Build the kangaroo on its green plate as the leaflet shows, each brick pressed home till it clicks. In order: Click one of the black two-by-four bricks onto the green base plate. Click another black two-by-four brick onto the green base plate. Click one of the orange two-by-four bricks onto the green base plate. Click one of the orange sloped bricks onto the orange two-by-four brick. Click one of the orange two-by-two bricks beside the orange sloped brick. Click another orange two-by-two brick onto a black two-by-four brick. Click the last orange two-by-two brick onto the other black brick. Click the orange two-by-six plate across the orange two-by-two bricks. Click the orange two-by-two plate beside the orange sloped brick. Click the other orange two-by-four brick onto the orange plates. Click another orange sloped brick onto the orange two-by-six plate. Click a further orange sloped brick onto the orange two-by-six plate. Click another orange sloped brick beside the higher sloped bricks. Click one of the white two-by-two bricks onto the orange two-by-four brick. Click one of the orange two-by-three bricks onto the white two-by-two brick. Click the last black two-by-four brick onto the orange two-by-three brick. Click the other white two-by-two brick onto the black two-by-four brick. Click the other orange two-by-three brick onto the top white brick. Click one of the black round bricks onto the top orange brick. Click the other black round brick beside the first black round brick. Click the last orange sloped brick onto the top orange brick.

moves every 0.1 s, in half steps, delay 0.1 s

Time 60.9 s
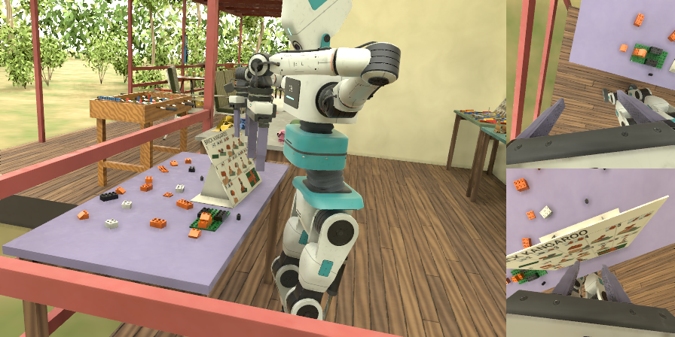C515 R497592724504600494580500560053e554535778 L506578540500600500484500599128e574504510

R530466621499570498500
R529472623499570498500e598482479 Le500500498
R529486623500570498500e587464474
R527508622500568498500
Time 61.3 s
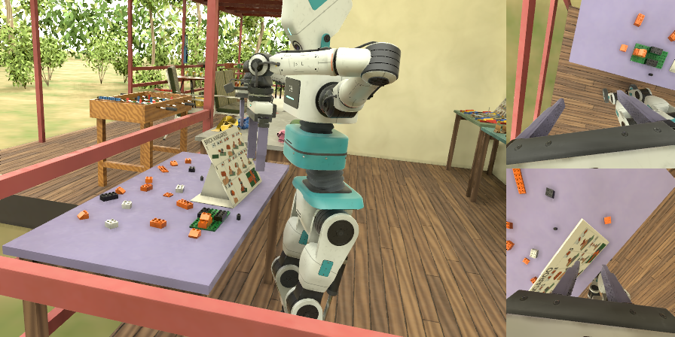C515 R503586747501600490598500518053e572535775 L506578540500600500484500599128e574504510

R522542611500566500500
R517580591500562500500e539502483
R512606569502560500500e523510489
R506618551502558500500e512508495
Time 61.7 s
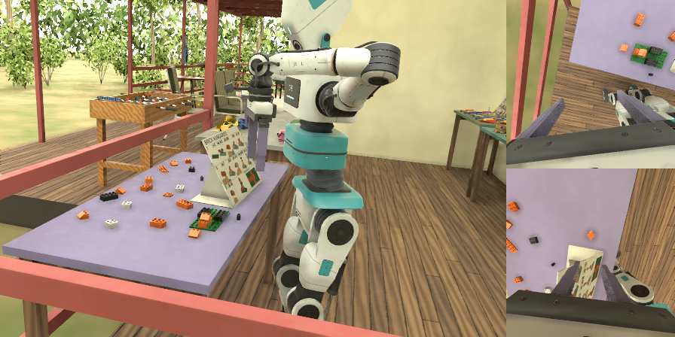C515 R508594770497599489595499469053e584531770 L506578540500600500484500599128e574504510

R505624536502556500500e504510499
R504626526502552500500e495518505
R500626518501548502500e485518509
R499624512500544502500e477520511 Le498504500
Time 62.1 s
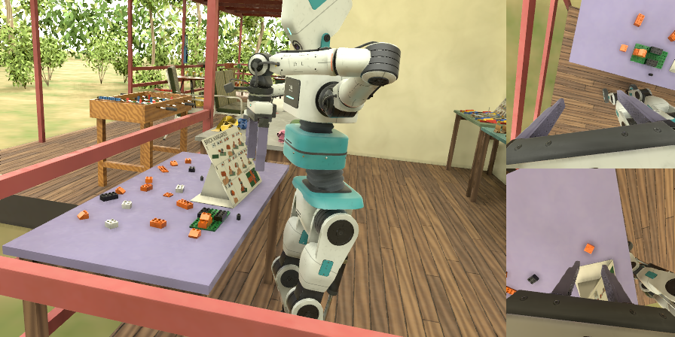C515 R509624779493599491571499430053e583535771 L506578540500600500484500599128e574504510

R500606506500534502500e475520510
R501578502502522500500e477512509
R502548500502514500500e486510505
hold
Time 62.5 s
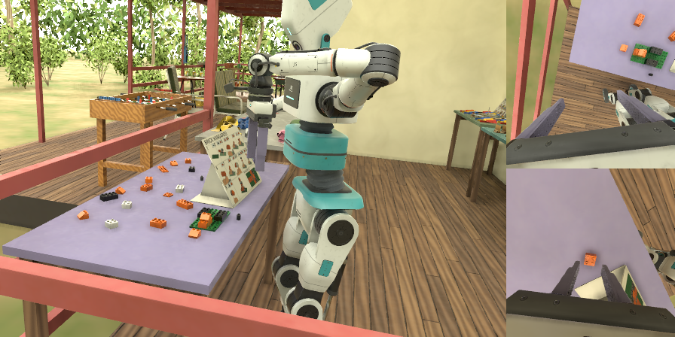C515 R509644780490599493554499416053e578539773 L506578540500600500484500599128e574504510

hold
R500500500
hold
R500512500
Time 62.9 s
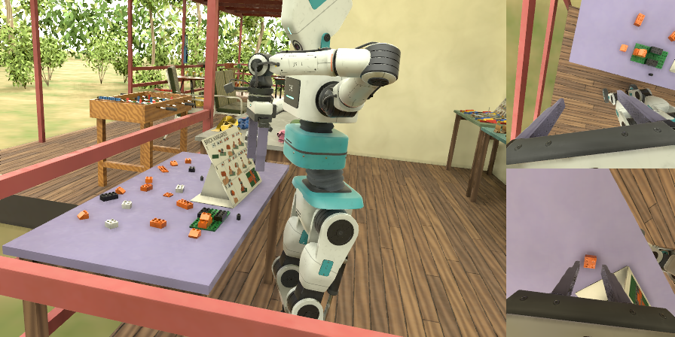C515 R509645780490599494552500415053e578539773 L506578540500600500484500599128e574504510

R500530500
R500538502
R500532502
R500522500
